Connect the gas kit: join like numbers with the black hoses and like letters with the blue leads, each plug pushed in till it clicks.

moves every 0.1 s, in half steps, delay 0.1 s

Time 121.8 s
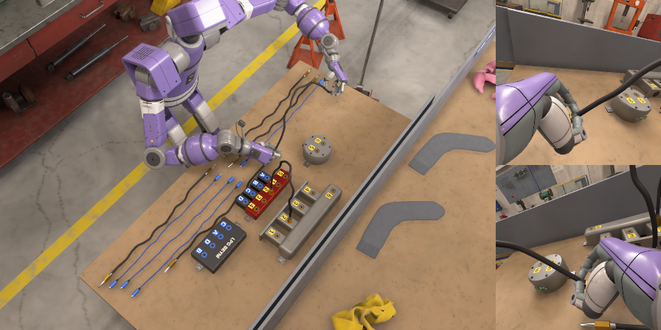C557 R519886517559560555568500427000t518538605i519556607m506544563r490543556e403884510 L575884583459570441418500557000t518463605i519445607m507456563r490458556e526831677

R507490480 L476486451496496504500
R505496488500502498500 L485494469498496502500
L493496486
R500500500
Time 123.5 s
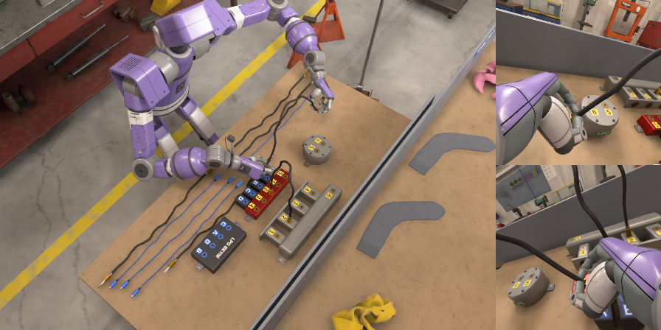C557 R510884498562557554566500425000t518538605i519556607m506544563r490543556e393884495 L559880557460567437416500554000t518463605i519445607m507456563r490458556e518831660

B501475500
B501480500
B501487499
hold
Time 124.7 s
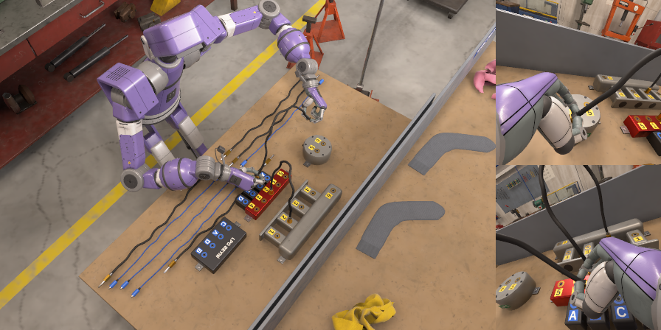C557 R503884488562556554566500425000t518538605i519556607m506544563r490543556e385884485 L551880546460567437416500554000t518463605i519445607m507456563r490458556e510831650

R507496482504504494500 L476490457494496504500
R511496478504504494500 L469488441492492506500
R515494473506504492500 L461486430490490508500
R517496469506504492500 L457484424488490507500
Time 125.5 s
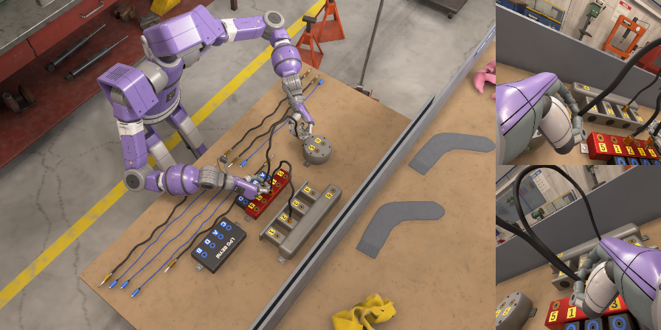C557 R509883477570546555561500421000t518538605i519556607m506544563r490543556e389883484 L537874519461552424411500545000t518463605i519445607m507456563r490458556e515840639

R513504477506504492500 L472488449484494507500
R509502484 L482492465490496504500
R506500492500502498500 L491496482494496502500
R502500498 L496498494
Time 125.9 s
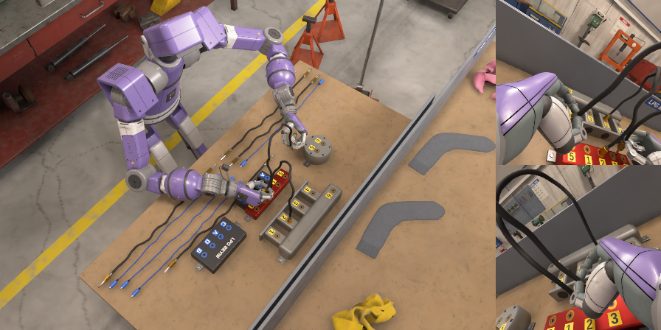C557 R512883472574540555559500419000t518538605i519556607m506544563r490543556e391883484 L530871507463540417409500541000t518463605i519445607m507456563r490458556e513852631

hold
L500500500
hold
hold
R500506500502500502500
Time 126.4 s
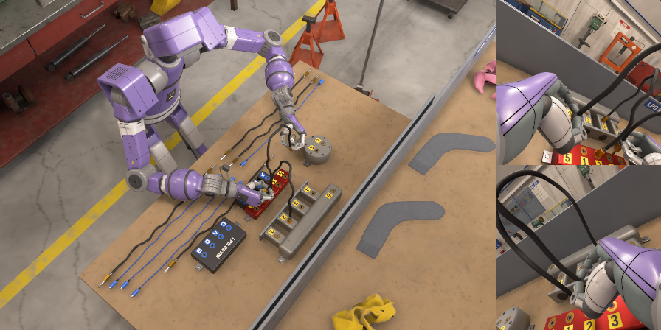C557 R512883472575539554559500419000t518538605i519556607m506544563r490543556e391883484 L530871506463539416408500540000t518463605i519445607m507456563r490458556e513854630

R498516500504500504500
R498520498504502502500
R498516498
R498510500500500500500
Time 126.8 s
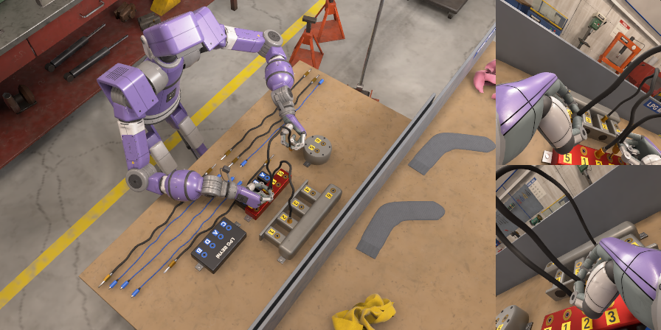C557 R512886472574539554558502419000t518538605i519556608m506544563r490543556e391883485 L530871506463539416408500540000t518463605i519445607m507456563r490458556e513854630

R498508500
R500506500
R500504500
hold
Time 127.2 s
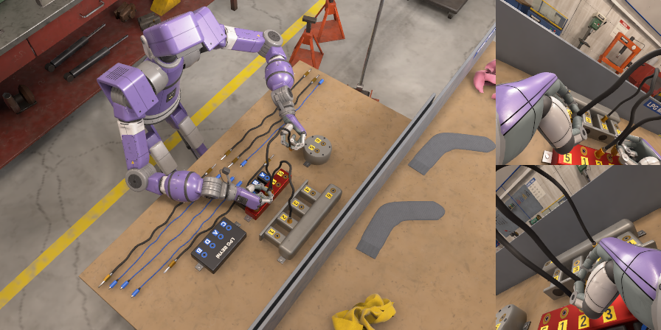C557 R511888471574539554558502419000t518538605i519556608m506544563r490543556e390883485 L530871506463539416408500540000t518463605i519445607m507456563r490458556e513854630

hold
hold
hold
hold
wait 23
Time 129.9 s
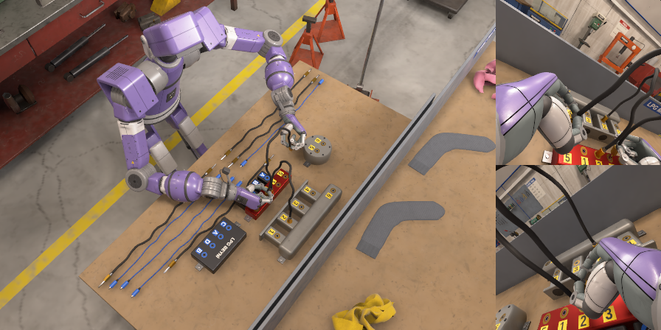C557 R511888471574539554558502419000t518538605i519556607m506544563r490543556e390883485 L530871506463539416408500540000t518463605i519445607m507456563r490458556e513854630

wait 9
R492502494
R486500489
R481502487
R483504487
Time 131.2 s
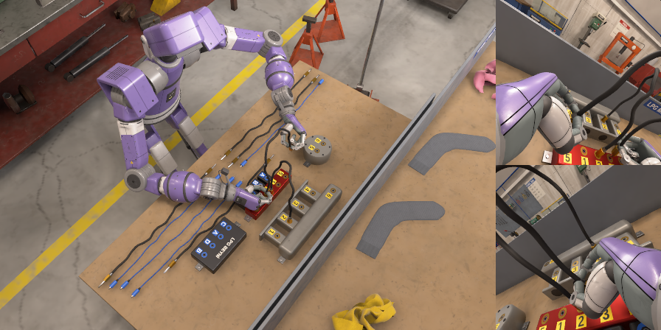C557 R510888470574539554558502419000t518538605i519556607m506544563r490543556e389883484 L530871506463539416408500540000t518463605i519445607m507456563r490458556e513854630

R488506491
R496512496
R500516500 L496500496502502500500
R502522502 L490500492504502498500
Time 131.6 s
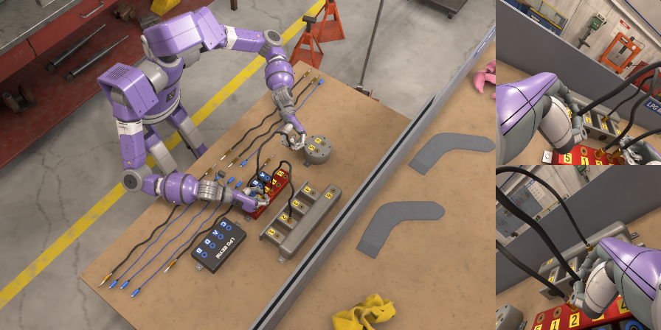C557 R508888469575539554558502419000t518538605i519556608m506544563r490543556e387882483 L530871506463539416408500540000t518463605i519445607m507456563r490458556e513854630

R500532502 L485498481506506496500
R498542500 L479500471508512496500
R498546500 L480504453512516495500
R498554502 L483510437512520493500
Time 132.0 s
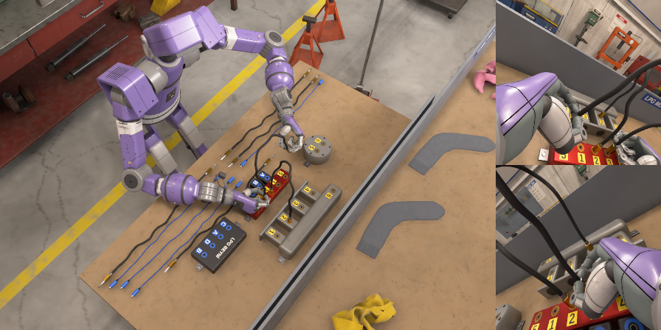C557 R508891469575538554558501419000t518538605i519556607m506544563r490543556e387883484 L527871503460543419410500544000t518463605i519445607m507456563r490458556e515853627

R498554500 L491516424510520492500
R498532500 L500518418508516496500e522474415
R498520500 L510522414504510498500
R498508500 L520522413
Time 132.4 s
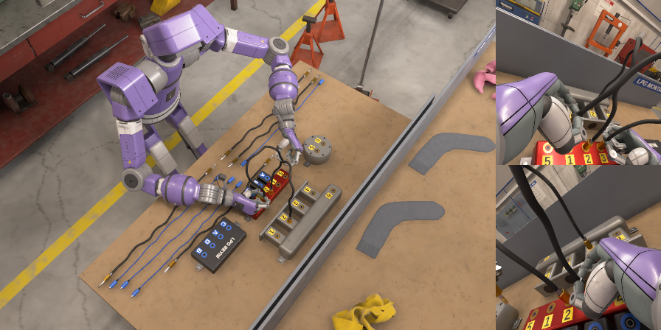C557 R508894469575538554558500419000t518538604i519556607m506544563r490543556e387883484 L523874488451551429417500556000t518463605i519445607m507456563r490458556e520848611

R498504500 L524522415498498502500
L527516421494492504500
L531516423492486506500
L535516423490480506500
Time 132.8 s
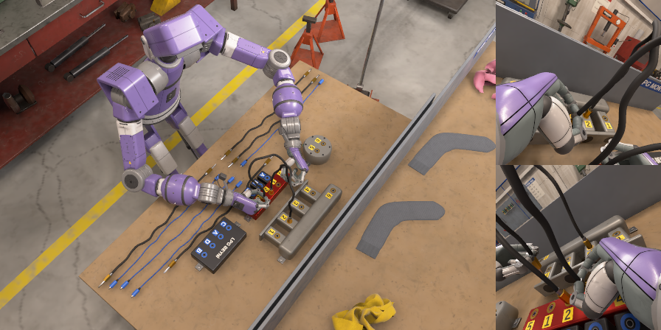C557 R508893469574539554558502419000t518538605i519556607m506544563r490543556e387883484 L528878470451549428417500556000t518463605i519445607m507456563r490458556e519848592

L535514429490478506500
L531514443492480506500
L524510461492484504500
L517508475494488504500
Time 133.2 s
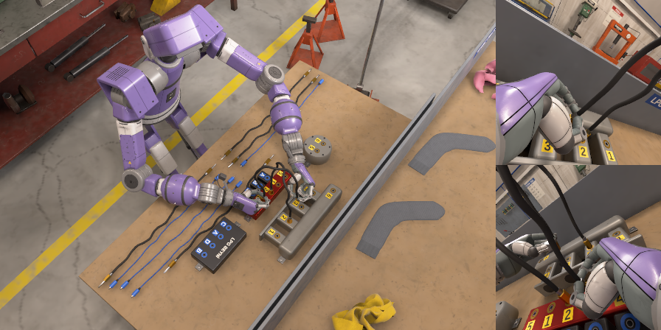C557 R508893469574539554558502419000t518538605i519556607m506544563r490543556e387883484 L535881455459542419411500545000t518463605i519445607m507456563r490458556e512852576

L511506488
hold
hold
hold
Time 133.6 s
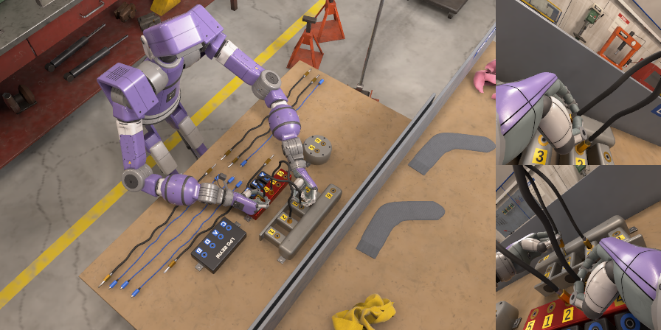C557 R508893469574539554558502419000t518538605i519556607m506544563r490543556e387883484 L538881452462539416409500541000t518463605i519445607m507456563r490458556e509854572

hold
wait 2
L502510502502498502500
L504520504502498504500
L504520502
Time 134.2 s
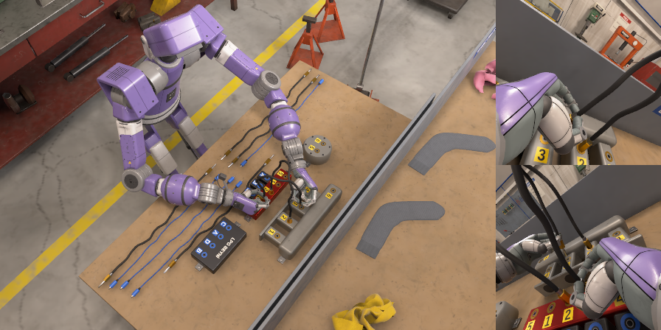C557 R508893469574539554558502419000t518538605i519556607m506544563r490543556e387883484 L538883452463539416408498540000t518463605i519444607m507456563r490458556e509855572

L502514500
L500512500
L500510500
hold
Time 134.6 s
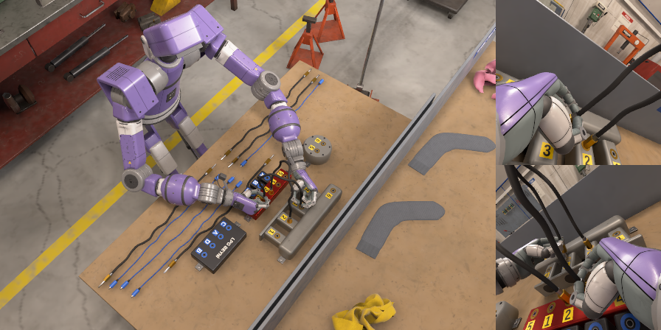C557 R508893469574539554558502419000t518538605i519556607m506544563r490543556e387883484 L538886453463539416408498540000t518463605i519444607m507456563r490458556e509855572

hold
L504502506
L507500514
L509502520
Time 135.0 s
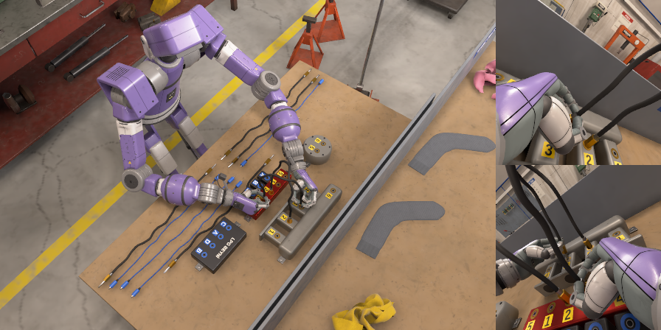C557 R508893469574539554558502419000t518538605i519556607m506544563r490543556e387883484 L539886454463539416408498540000t518463605i519444607m507456563r490458556e509855572

L509504518
L504508510
L502512502
L500516498t503476483i505524482m500499499r500499499
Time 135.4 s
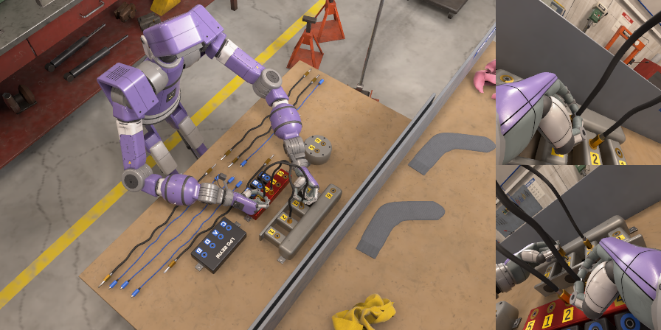C557 R508893469574539554558502419000t518538605i519556607m506544563r490543556e387883484 L540887457462538416408498540000t518463605i519445607m507456563r490458556e510856576

L500522498t504474481i506526480
L500530500
L500532500
L498538504
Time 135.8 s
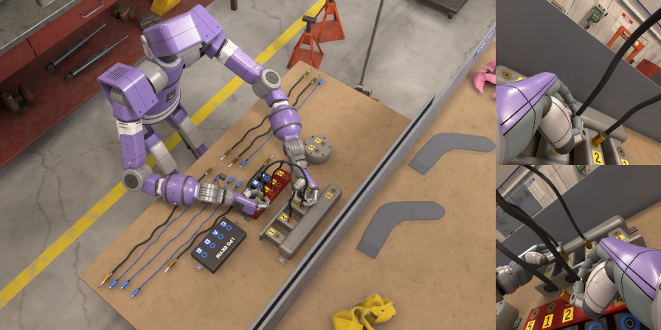C557 R508893469574539554558502419000t518538605i519556608m506544563r490543556e387883484 L540889456463538415408499540000t518463605i519445607m507455562r490457556e510855574

L496546508
L494556510
L494562510
L496542508
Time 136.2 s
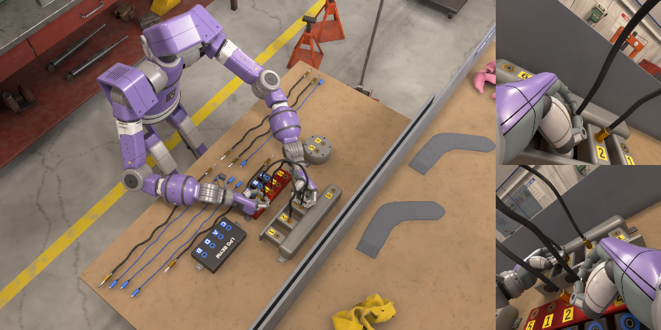C557 R508893469574539554558502419000t518538605i519556608m506544563r490543556e387883484 L539892456463537415408499540000t518462604i519444606m507455562r490457555e509855573

L498538510t504475483
L502524506
L504508502
L506506502
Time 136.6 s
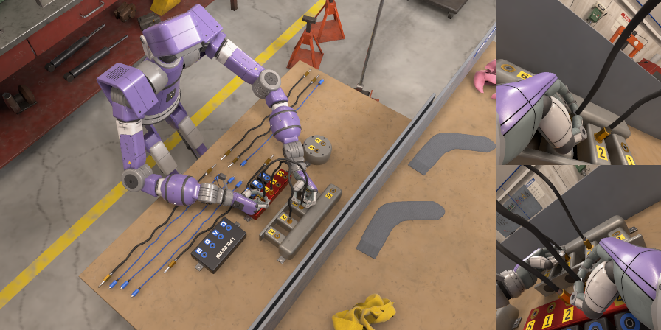C557 R508893469575539554558502419000t518538605i519556608m506544563r490543556e387883484 L539892456462538416408499540000t518462604i519444606m507455562r490457555e510854573

L504506500
hold
L502506502
hold
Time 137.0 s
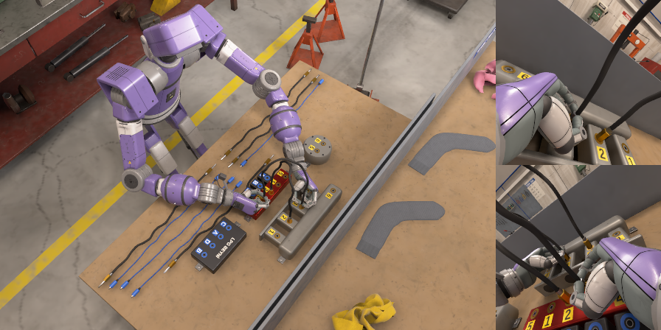C557 R508893469574539554558502419000t518538605i519556608m506544563r490543556e387883484 L539892456463539416408498540000t518462604i519444606m507455562r490457555e510854573

hold
R500506500m500501500 Lt504475482i506526481
Rt502519488i504481486m500500503r500499502 Lt503482489i504518488m500501503r500501502
Rt500503497i500498496m500499507r500499505 Lt500498498i500502497m500501506r500503506
R500506500498500500500t499490502i498510500m500500508r500497509 L502506502500500498500t499510503i498489501m500502509r500502506
R498504498t499488502i498513500m500499504 L502504504t499512503i498487501m500501506r500503507
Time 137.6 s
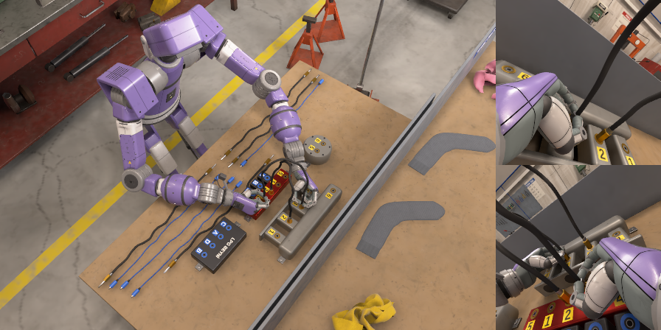C557 R508893469574539554558502419000t518537605i519556607m506544565r490542558e387883484 L540892456463538416408498540000t518463604i519444606m507456565r490458558e510854573

R494502494498500500500t499486504i498513501m500500502r500499505 L504502508t499513504i498486502m500500505r500501506
R484492491498502500500t500494500i499506500m500500502r500500502 L503498518500498500500t500506500i499494501m500499505
R474484491496504502500t500500499i500499500m500500504 L497494528500496498500t500500499i500501500m500499505
R460476494494508508500 L482490539504494498500m499498506e480566555
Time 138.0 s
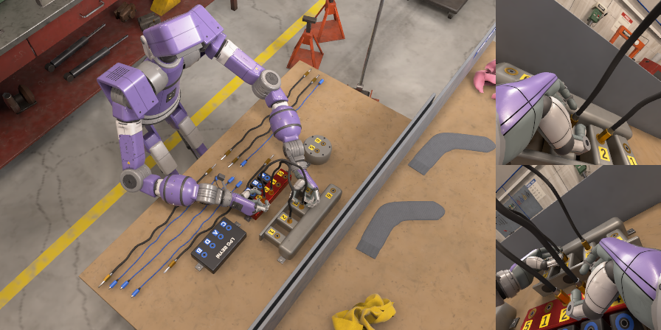C557 R506893468575540553558500418018t517524608i517570607m506544571r490540565e385883484 L540892458463539416408499539017t517475608i517430608m507457571r490460566e509858576

R450466498491514514500 L470488549506490498500m500499502e471566559
R442460499489516520500 L458492554510486494500i500501500m500499500e462566556
R438454497487518523500 L450494554516484493500m500500498e462558550
R434452489485516527500 L446496556522486493500
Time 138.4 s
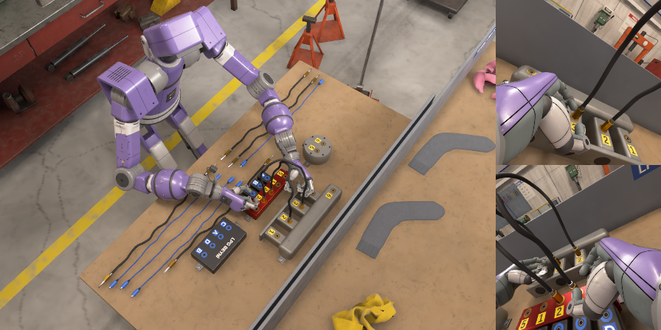C557 R496886466575550544550500414014t517527606i517567607m506544574r490540566e378884486 L534890468471544415405500533014t517473606i517433608m506456576r490460566e503872588

R431450481485510531500 L446496556526490493500
R425450471485504533500 L450496556528496491500
R419456464485500533500 L454498552532500491500
R418462460485494531500e446424446 L460500550534504491500
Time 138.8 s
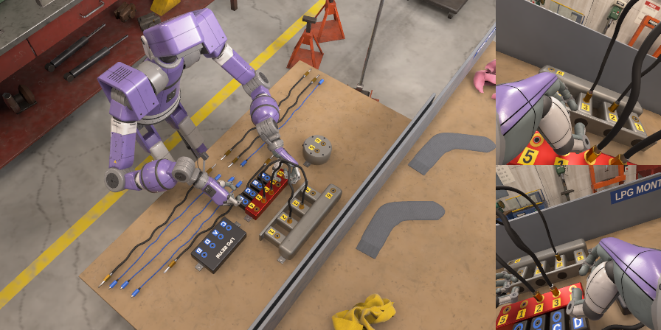C557 R480877462565569530542500409014t517527606i517567607m506544574r490540566e371878479 L524889481481561423403500524014t517473606i517433608m506456574r490460566e499878597

R414470454487490531500 L462500550534508491500
R416482450487488527500 L470502547534510491500
R414488446487486525500 L476502545534512489500e528472509
R416498444487484523500 L480502541532516491500
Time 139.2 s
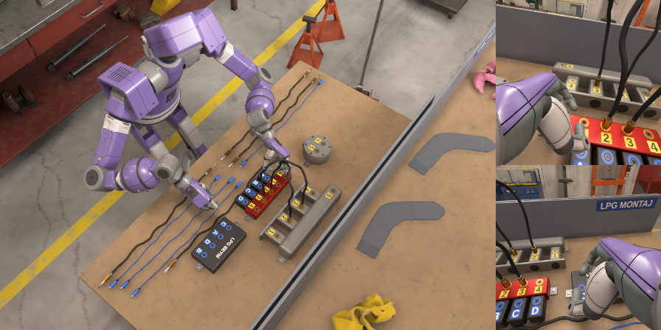C557 R461871452547585525548499412014t517527606i517567607m506544574r490540566e358861470 L517889493484579440404501527014t517473606i517433608m506456574r490460566e502876600

R417506438487480523500 L484500541530518491500
R421516436487480521500 L488500540530518489500
R429520435485480519500 L492500536529518487500
R433528431485480519500 L497498534529520487500
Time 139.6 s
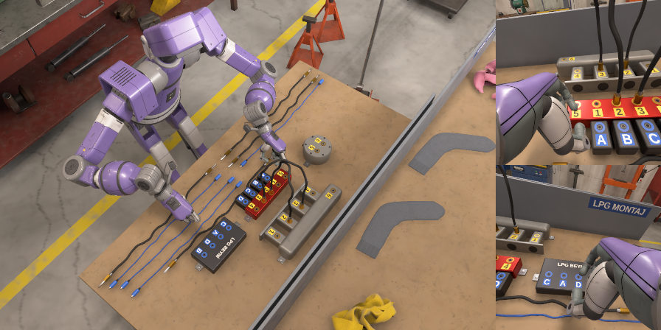C557 R443872439529593521559500419014t517527606i517567607m506544574r490540566e345848470 L513890503485591461407501538014t517473606i517433608m506456574r490460566e507870602

R439534427483478519500 L496498536529520487500
R447540422481480519500 L497496534527520487500
R457542420481482517500 L499498532525520487500e524466505
R469542425483482517500 L499498528523518485500e522466503
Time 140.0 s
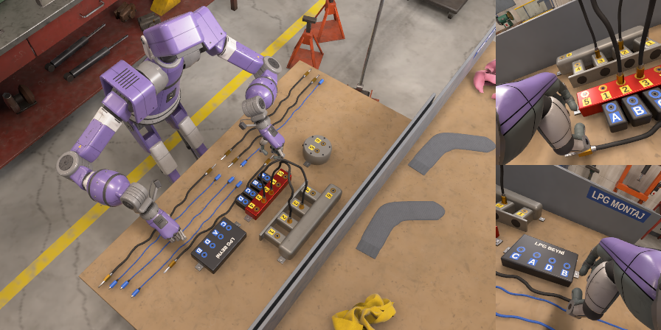C557 R429879423513598513571500430014t517527606i517567607m506544574r490540566e342845471 L513889511490598483414501551014t517473606i517433608m506456574r490460566e511865603

R479540429483484515500e525498483 L499498524521516487500e516476501
R490530448485490511500 L499498516514512491500
R497520468490494508500 L500500510510508494500
R499508484 L500498506
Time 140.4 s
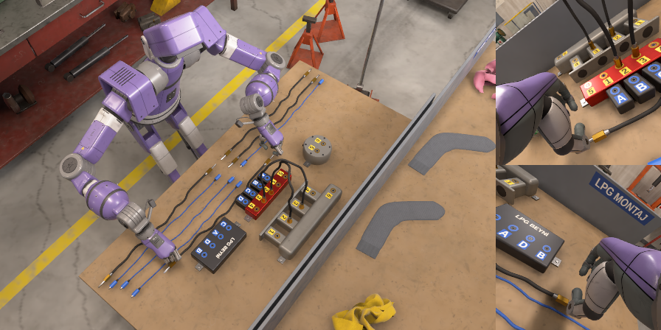C557 R424888408502600502578500438014t517527606i517567607m506544574r490540566e346844468 L513889517499600498421500561014t517473606i517433608m506456574r490460566e515860604

hold
hold
hold
R502526508 L490526494t500498499i500502499
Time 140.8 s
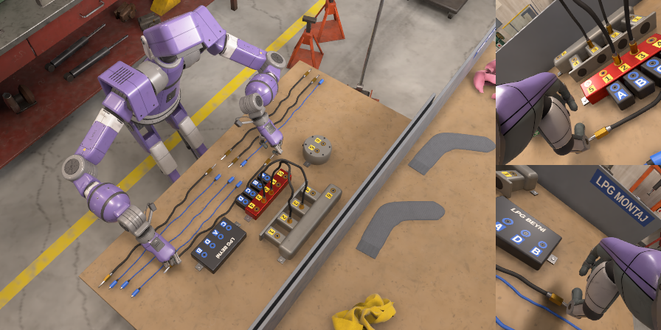C557 R424889406500600500579500439014t517527606i517567607m506544574r490540566e347845467 L513889518500600500422500562014t517473606i517433608m506456574r490460566e515859604

R503554516t501507498i501493498m500500499r500500499 L481554487t501489496i502510496m500500498r500499498
R505576518t500502500i500498500m500500501r500500501 L477574485t500497499i500503499m500501500r500499500
R505578516t501507498i501494498m500500499r500500499 L479576487t501489496i502510496m500500498r500500498
R501568512t501515494i502487493m500500497r500500497 L486554493t500504502i499496502m500500501r500500501
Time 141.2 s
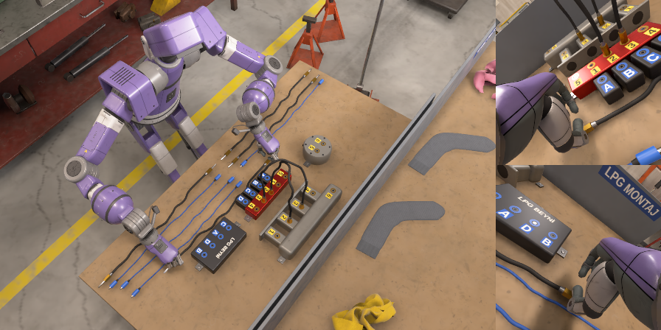C557 R424901408500600500579500439008t518530605i518563607m506543574r490540566e347849469 L509901515499600500422500562004t517467604i518439606m506457573r490459565e512864603

R500548504t500499500i500498500m500500501r501500500 L494526498m500500501
R500524500t499495503i499505503m500500502r500500501 L500510500i499494503r500500501
R502510498t499490504m500500502 L500510502
R510506492t500493504 L502512500t500501501e502498502
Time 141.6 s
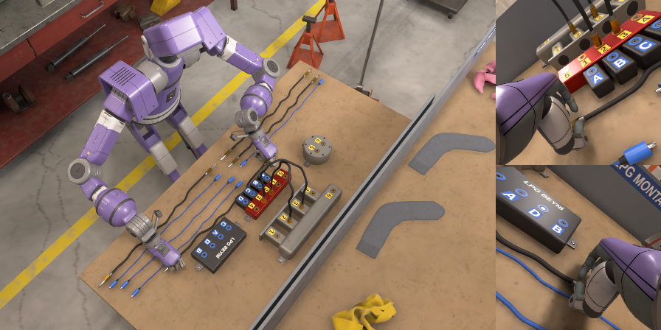C557 R425908409500600500579500439004t517534603i518562607m507543574r490540565e348854471 L508906515500600500422500562009t518470606i518436607m506457574r490460566e509867603

R519508487t500494504 L502512498
R514510495t500495504 L500510498
R506514506t500499504i500497500 L500510500t500497500i500502500
R500518510t501502503i501495500 L500510500t500495500i500505500
